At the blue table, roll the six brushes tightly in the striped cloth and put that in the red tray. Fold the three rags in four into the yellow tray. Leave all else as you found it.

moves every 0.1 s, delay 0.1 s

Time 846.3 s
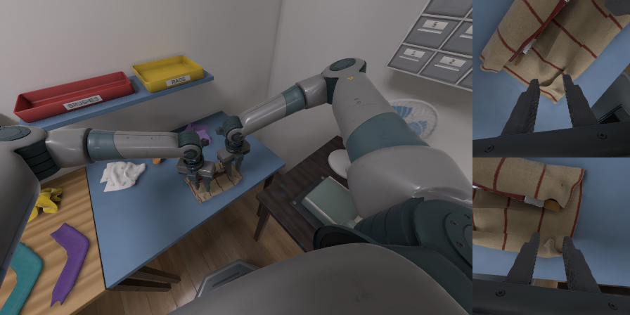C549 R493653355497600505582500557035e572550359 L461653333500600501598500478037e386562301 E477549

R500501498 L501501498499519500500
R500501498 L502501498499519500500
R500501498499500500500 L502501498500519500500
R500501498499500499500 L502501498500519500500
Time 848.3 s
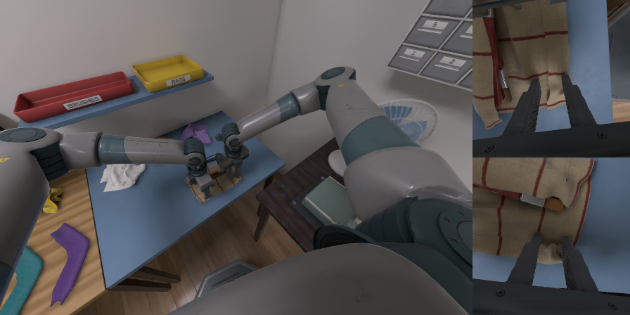C549 R494662354500600501582500557032e569556359 L463661332500600500556500417034e389564302 E477549

hold
hold
R500499499500500500497 L500500499500500500497
R500499498500500500505
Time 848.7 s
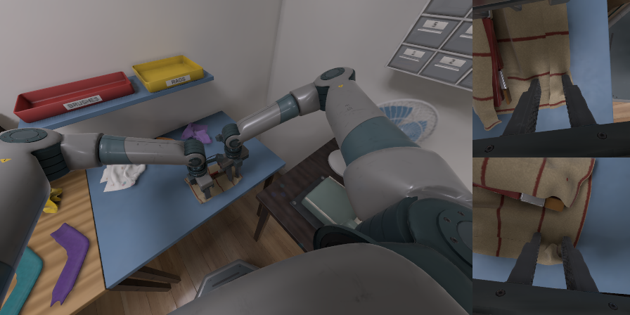C549 R494662354500600501582500557030e569556359 L463662332500600500556500417033e389564302 E477549

L500501499500500500497
R500499498
hold
R500499498500500500497
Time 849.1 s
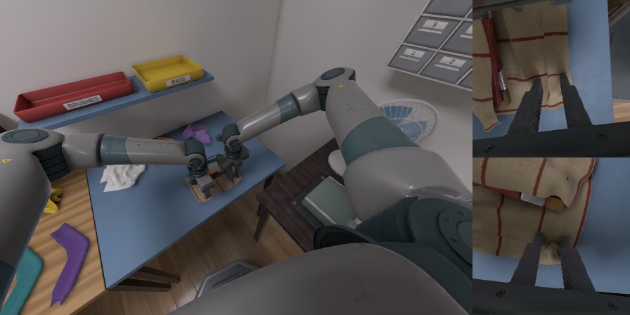C549 R494662354500600501582500557027e569556359 L463662332500600500556500417027e389564302 E477549

hold
hold
L500499498
hold
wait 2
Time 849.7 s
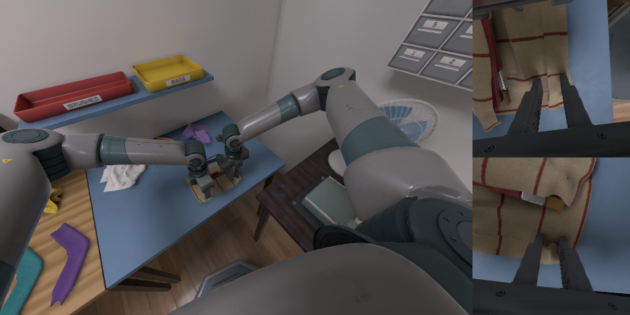C549 R494662354499600501582500557024e569556359 L463662331500600500556500417027e389565302 E477549

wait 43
R500499499500500500497 L499499499500500500495
L500499498
R500499499500500500497 L500499498500500500494
L501499497
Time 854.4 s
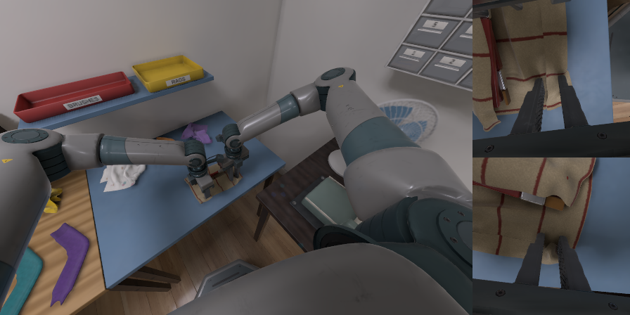C549 R494662354499600501582500557021e569556359 L463662331500600500556500417022e389565302 E477549

R500499499500500500495 L501499497500500500495
L501499496
R500499499500500500494 L501499497500500500494
L501500497
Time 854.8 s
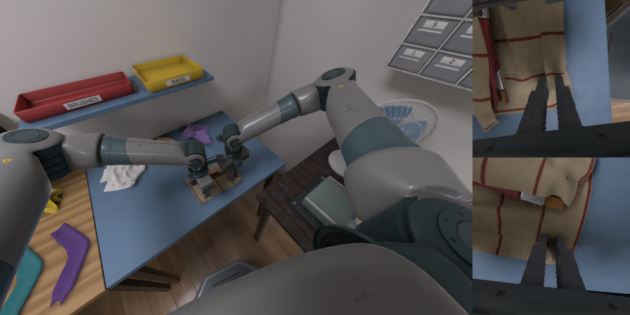C549 R494662354499600501582500557013e569556359 L463662331500600500556500417013e389565302 E477549

R499499499500500500495 L501500497500500500495
L501499497
L501499497
hold
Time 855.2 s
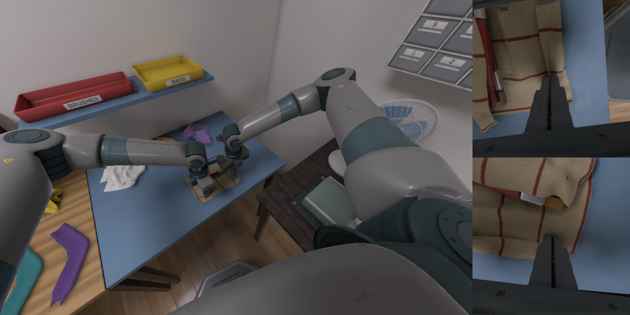C549 R494662354499600500582500557002e569556359 L464662330500600500556500417002e389565302 E477549

hold
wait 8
L500499498
hold
hold
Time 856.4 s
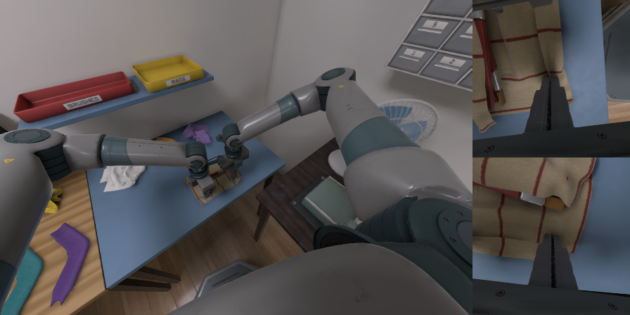C549 R494662354499600500582500557002e569556359 L464662330500600500556500417002e390565302 E477549

hold
R501495498 L500496498
R502492496 L500492497
R503488495 L500488496
R503486494e501490500 L500487495
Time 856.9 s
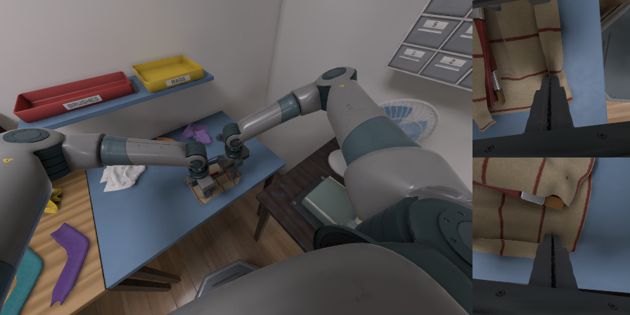C549 R494661353499600500582500557002e570556359 L464661329500600500556500417002e390564302 E477549

R503485495 L500486495
R503484495 L500485495
R504484495501500500500 L500484496501500500500e498487500
R503483495502500500500 L500484497
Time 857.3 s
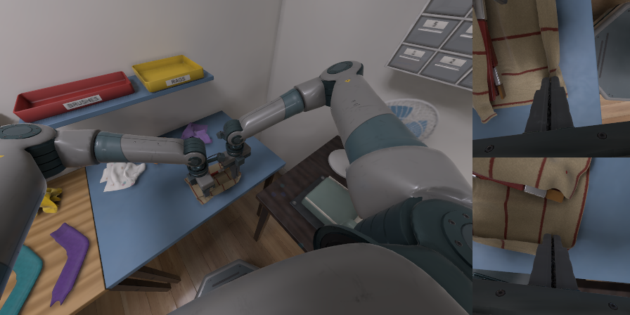C549 R495656352499600500582501557002e572552359 L464656328500600500556500417002e389561302 E477549

R503483495502500500500 L500483497502500501500
R503483496503500501500 L500482498502500502500
R503482496503500501500 L500482498503500502500
R502482498503500501500 L499482498503500502500
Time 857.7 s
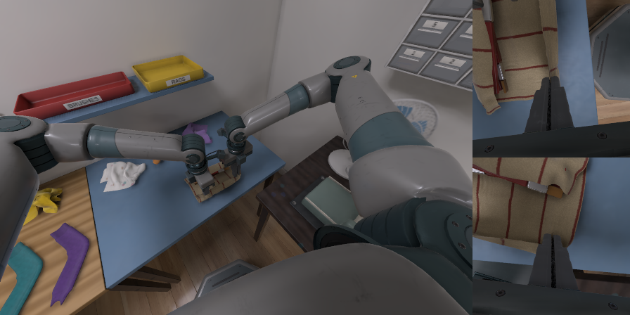C549 R496650350498600503583500556002e574549358 L465651328499600502556502417002e388556302 E477549

R500482500502500501500 L497483501502500502500
R497483503 L495483504
R495482507501500500500 L492482508
R494483509501500500500 L491482510501500501500
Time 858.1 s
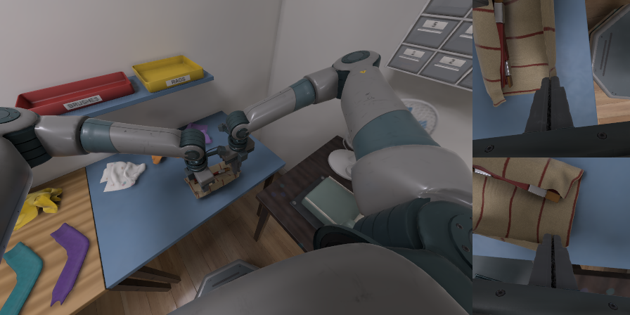C549 R496644350496600505583500556002e576545358 L464645328497600505556506417002e388552303 E477549

R494484509501500500500 L491485510
R494487508 L492488508
L494492505
R498496502
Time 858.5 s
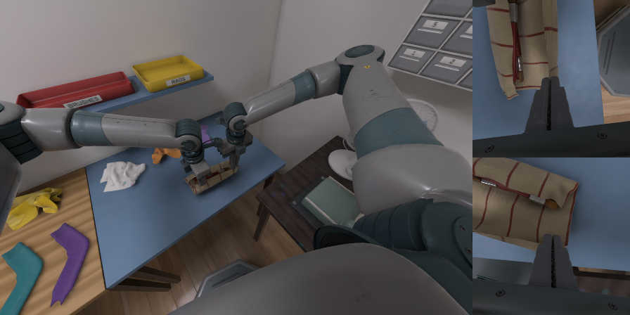C549 R494639354495600506583500556002e576542358 L462639332497600506556507417002e387548301 E477549

hold
hold
hold
R498496503 L497497503
